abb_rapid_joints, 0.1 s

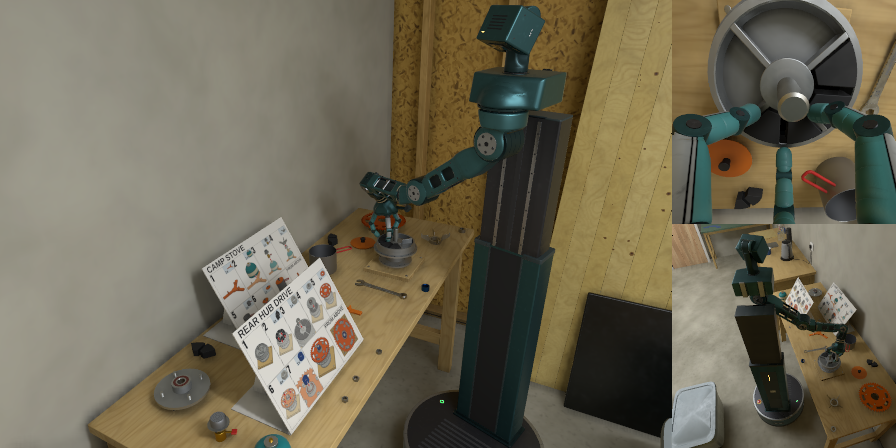R joints 97 44 44 -39 -94 -89, -48 -488 131, 3 8 -100, 98 -18 1, 55, tips 0 -36 152, 31 18 152, -31 18 151. Torso joints 813. Base. Camera 1323 612 996, -64 -64 -42, -70 71 -2
MoveAbsJ [97.1,44.1,43.8,-39.0,-93.9,-89.1], vmax, fine, tool0;
g_MoveTo 55.1;
Set_thumb [0.0,-35.8,151.8];
Set_index [31.1,17.9,151.6];
Set_middle [-31.0,17.9,151.2];
Set_torso [812.9];
Set_base [0.0,0.0,0.0];

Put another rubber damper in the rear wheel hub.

MoveAbsJ [97.1,43.2,47.2,-39.2,-95.8,-90.6], vmax, fine, tool0;
g_MoveTo 55.6;
Set_thumb [0.0,-35.8,151.7];
Set_index [31.7,18.2,151.9];
Set_middle [-30.6,18.2,151.3];
